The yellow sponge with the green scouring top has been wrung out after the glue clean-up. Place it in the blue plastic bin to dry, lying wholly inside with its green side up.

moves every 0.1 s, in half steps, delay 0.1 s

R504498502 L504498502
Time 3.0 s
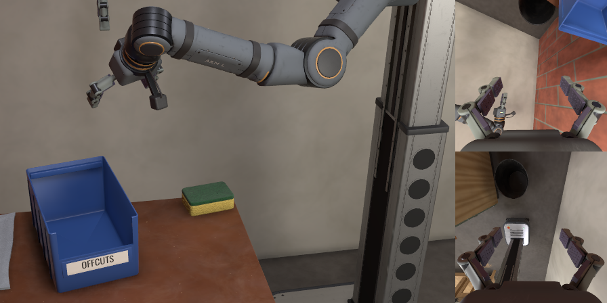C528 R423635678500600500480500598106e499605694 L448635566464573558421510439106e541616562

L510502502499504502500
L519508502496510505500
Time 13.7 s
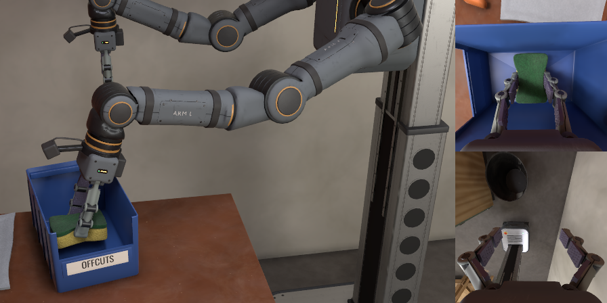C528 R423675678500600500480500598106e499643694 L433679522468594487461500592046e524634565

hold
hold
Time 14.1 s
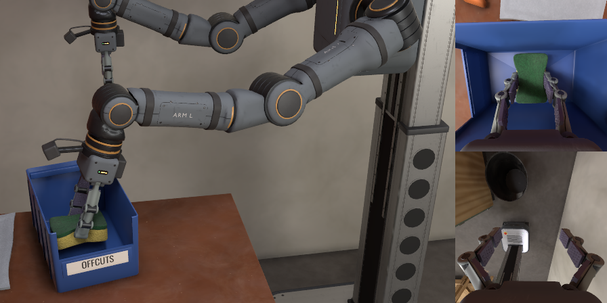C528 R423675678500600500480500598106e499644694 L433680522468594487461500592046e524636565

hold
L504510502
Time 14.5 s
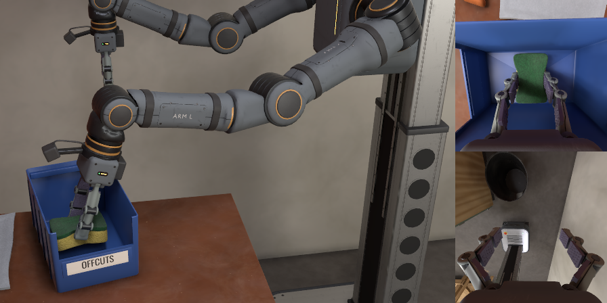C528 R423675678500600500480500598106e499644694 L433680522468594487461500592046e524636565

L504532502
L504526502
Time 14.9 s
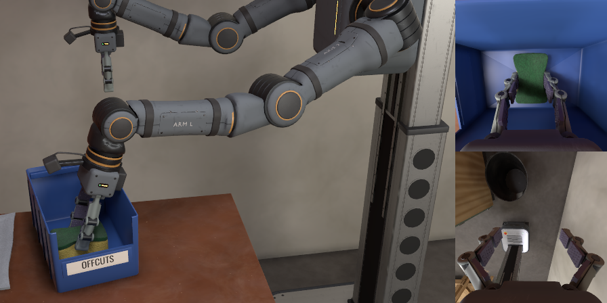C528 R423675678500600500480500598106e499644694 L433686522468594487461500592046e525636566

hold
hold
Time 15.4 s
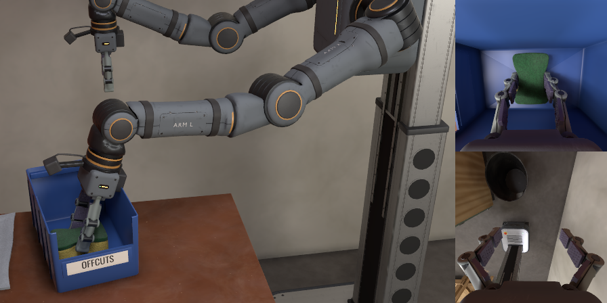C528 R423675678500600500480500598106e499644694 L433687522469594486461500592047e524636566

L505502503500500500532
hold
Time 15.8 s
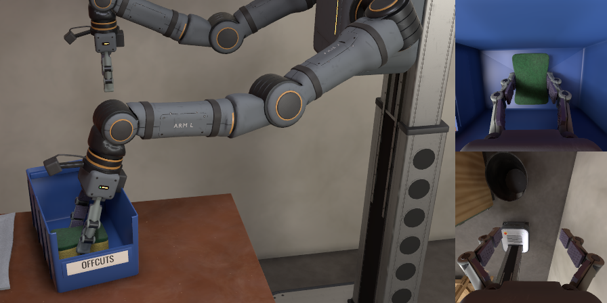C528 R423675678500600500480500598106e499644694 L433687522469594486461500592061e525637566

hold
hold
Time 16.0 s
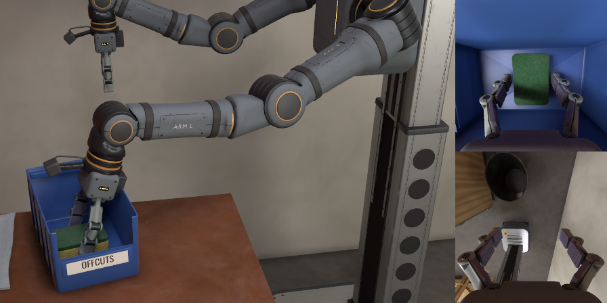C528 R423675678500600500480500598106e499644694 L433688522469594486461500592079e525637566

L505488503
L505478503
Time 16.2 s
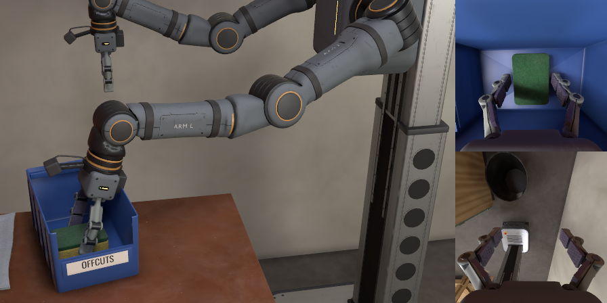C528 R423675678500600500480500598106e499645694 L433687522469594486461500592079e525637566

L507456503502502501500
L513430506
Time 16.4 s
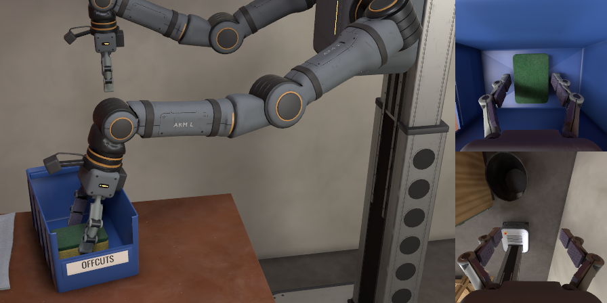C528 R423675678500600500480500598106e499645694 L433686522469594486461500592079e525637566

L522404510
L531386514
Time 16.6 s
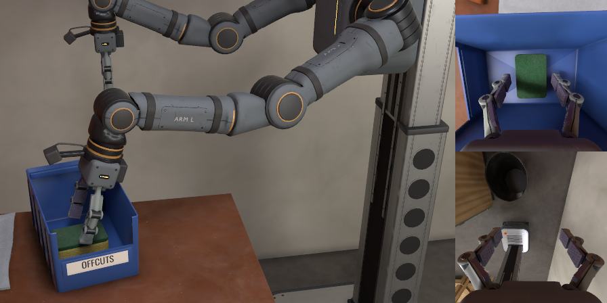C528 R423675678501600500480500598106e499644694 L434680522468594487461500592079e525637565

L539378521500500500527
L543378522
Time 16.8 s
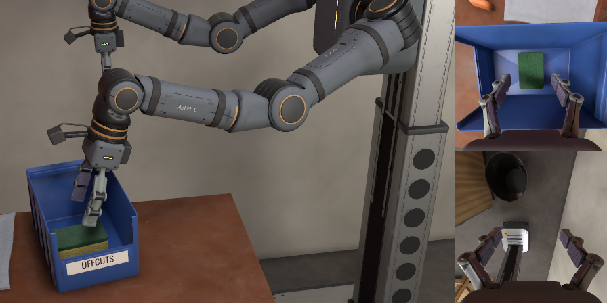C528 R423675678501600500480500598106e499644694 L436670523468594487461500592079e526638564

L543388520500500500500
L540404519499500502500
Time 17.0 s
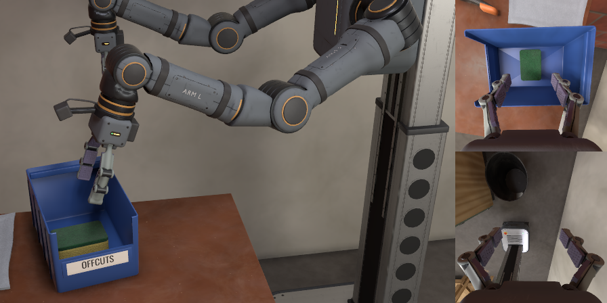C528 R423675678501600500480500598106e499644694 L440660525467594487461500592079e527639563

L534426516499502502500
L527446513499502502500
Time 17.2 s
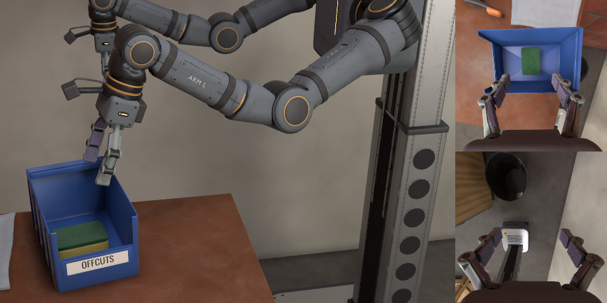C528 R423675678501600500480500598106e499644694 L442654526467593486461500592081e528638562

L518466508
hold
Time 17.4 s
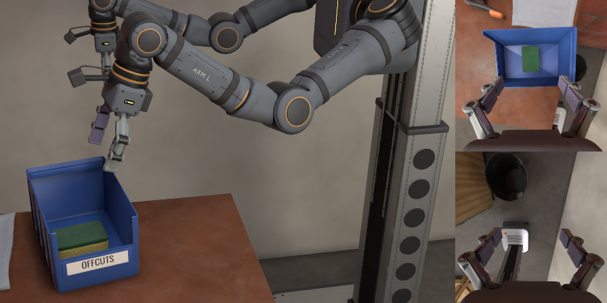C528 R423675678500600500480500598106e499644694 L444649527466593486462500592101e528638562

hold
hold
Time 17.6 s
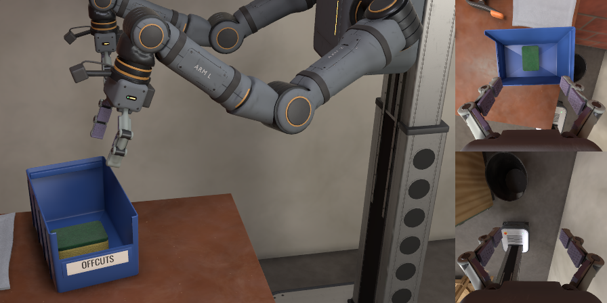C528 R423675678500600500480500598106e499644694 L445647528466593486462500593106e528638561

hold
hold
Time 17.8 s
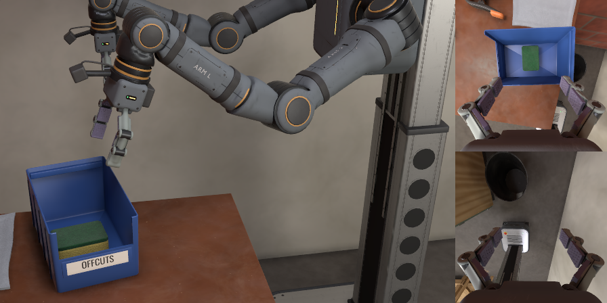C528 R423675678500600500480500598106e499644694 L445647528466593486462500593106e528638561

hold
hold
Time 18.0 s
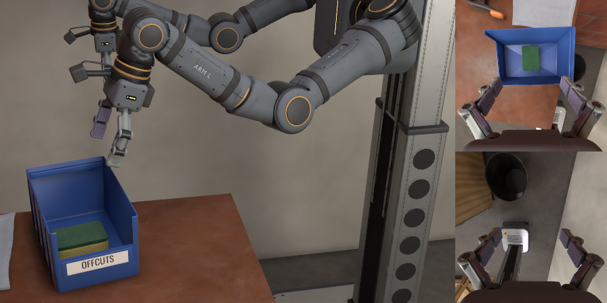C528 R423675678500600500480500598106e499644694 L445647528466593486462500593106e528638561

hold
hold
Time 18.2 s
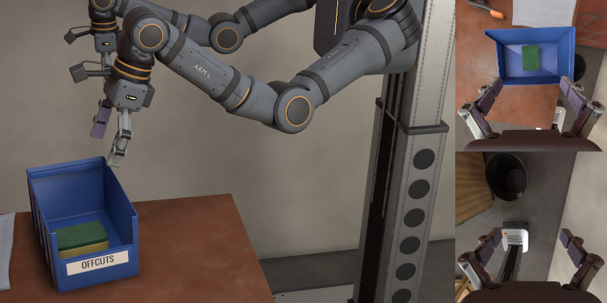C528 R423675678500600500480500598106e499644694 L445647528466593486462500593106e528638561

hold
hold
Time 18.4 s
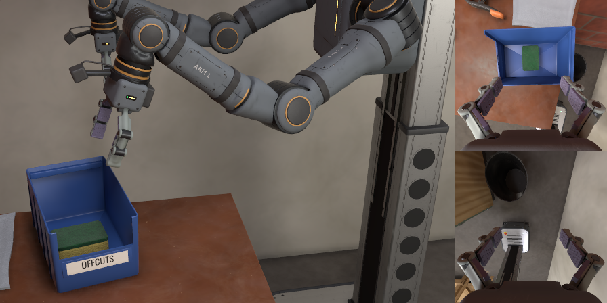C528 R423675678500600500480500598106e499644694 L445647528466593486462500593106e528638561

done
